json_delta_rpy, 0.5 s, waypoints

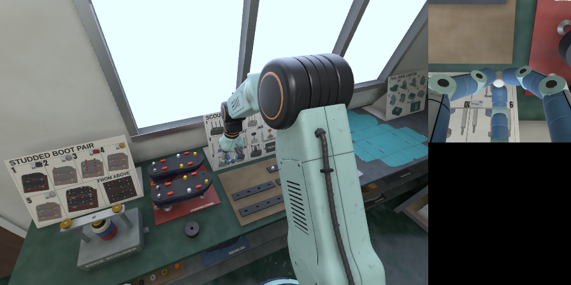R 513 -64 176, 0 -1 -100, 50 86 0, 10, tips 0 -14 146, 11 6 146, -11 7 146. Base. Camera 47 181 767, 69 -26 -68, -35 -94 0

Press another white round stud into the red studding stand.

{"arm": {"position": {"x": 2.9, "y": 99.2, "z": 8.6}, "rotation": {"roll": 0.4, "pitch": 0.0, "yaw": -0.2}, "grip": 0.00, "thumb": {"thumb_x": 0.0, "thumb_y": 8.1, "thumb_z": -4.3}, "index": {"index_x": -11.5, "index_y": -6.7, "index_z": -6.9}, "middle": {"middle_x": 11.4, "middle_y": -6.2, "middle_z": -6.8}}, "base": {"forward": -0.1, "left": 0.0, "turn_left": 0.0}}
